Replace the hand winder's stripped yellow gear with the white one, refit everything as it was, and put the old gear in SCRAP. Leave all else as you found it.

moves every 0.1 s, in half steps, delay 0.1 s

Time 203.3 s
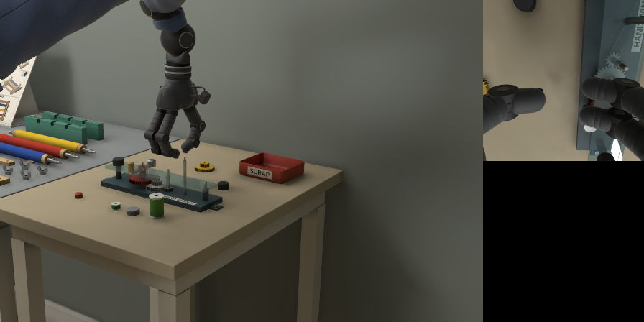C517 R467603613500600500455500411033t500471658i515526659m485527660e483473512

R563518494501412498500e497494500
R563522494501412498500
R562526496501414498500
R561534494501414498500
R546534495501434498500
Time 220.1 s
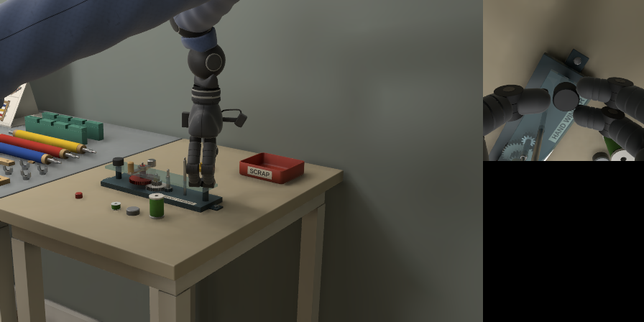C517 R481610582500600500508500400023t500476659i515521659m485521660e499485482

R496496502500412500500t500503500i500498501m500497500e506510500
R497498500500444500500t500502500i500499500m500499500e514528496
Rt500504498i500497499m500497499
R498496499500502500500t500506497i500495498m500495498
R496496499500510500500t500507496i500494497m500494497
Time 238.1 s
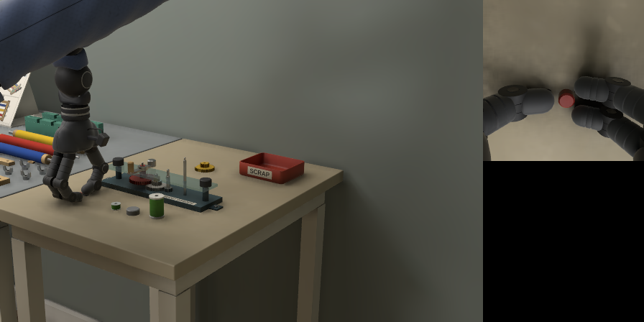C517 R412622591501600500445500416013t500482658i515517660m485517659e484487528

Rt500503501i500496501m500496501
Rt500503501i500496501m500496501
Rt500503500i500495500m500495500
Rt500504500i500495500m500495500
Rt500499500i500499500m500495500
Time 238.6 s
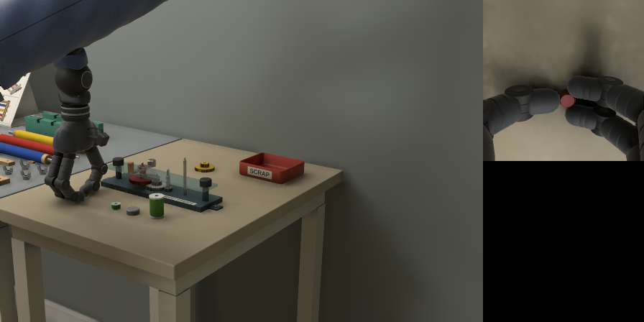C517 R412622591501600500445500416004t500485659i515512660m485512660e484487528

Rt500500499i500499499m500500499
Rm500500499
hold
Rt500502500i500499500
hold
hold
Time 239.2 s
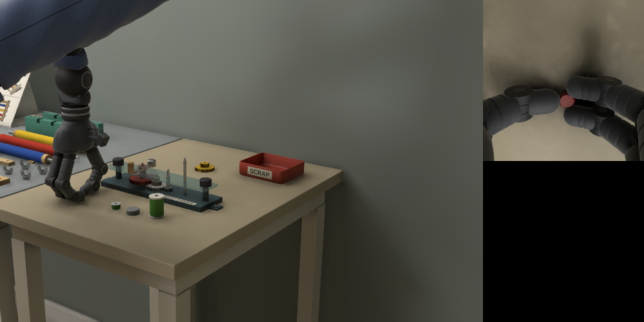C517 R412622591501600500445500416004t500485658i515512660m485511659e484487528

R497488500
R500474500500504500500
R510454506500518500500
R525438514500536500500
R547432522500564500500e508474454
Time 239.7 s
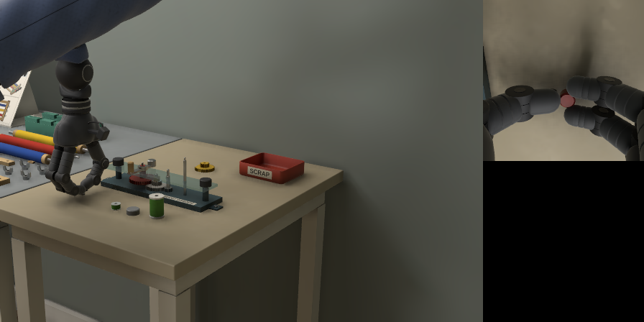C517 R414615592501600500438500422004t500485659i515512660m485512660e484483523

R563434531500588500500e511482454
R571442535498600499500e514494462
R574452537498602499500e515504473
R574466537498604499500e517510480
R571480535500598497500e516516488
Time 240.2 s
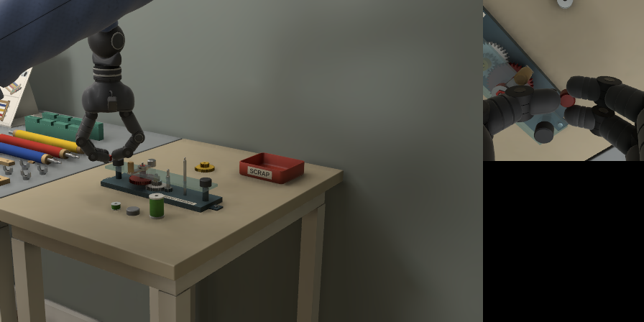C517 R432600600500600499400500494004t500485659i515512660m485512660e488481513

R557496529500582497500e508510494
R543508521500562497500e496492499
R524516513500536497500e495492503
R506520505501516498500e502506504
R500518500
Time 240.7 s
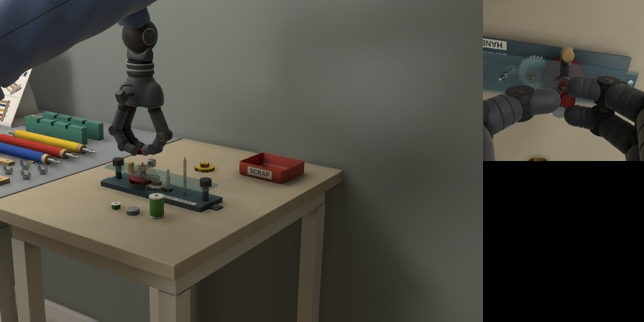C517 R445602606500600499414501551004t500485659i515512660m485512660e488481513

R500512500
R497504500
hold
hold
hold
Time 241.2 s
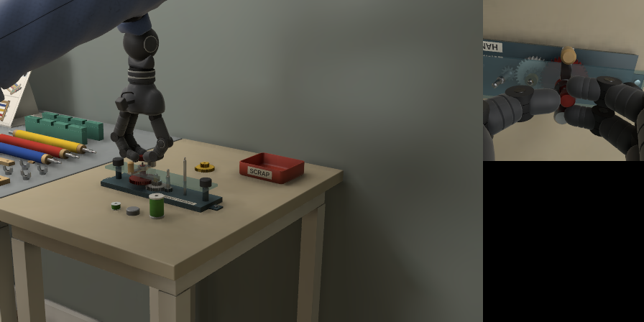C517 R445604606500600499414501551004t500485659i515512660m485512660e488482513

R498502499495500493500
R500506497491500489500
R497508500
R500508500
R500506497
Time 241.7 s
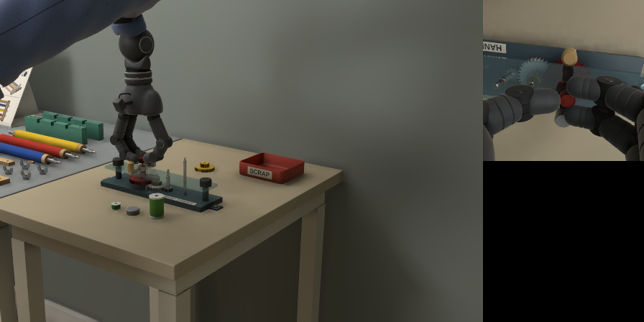C517 R445606606505600495414507551004t500485658i515512660m485512660e485481518

hold
R497502500
hold
hold
hold
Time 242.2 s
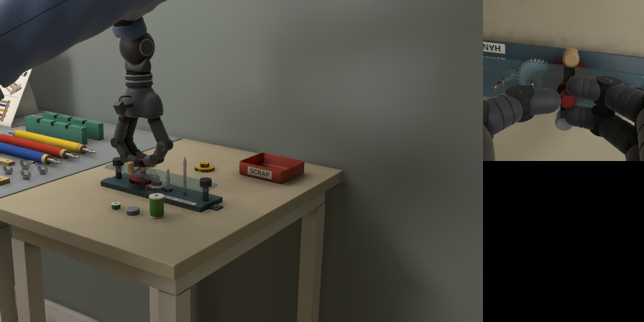C517 R445607605505600495414507551003t500485658i515512660m485512660e486482518

hold
R497498500500502500500t500500499i500501500
Rt500498500i500502500m500502500
R497496500498498499500t500497500i500503500m500503500
Rt500496500i500504500m500505500
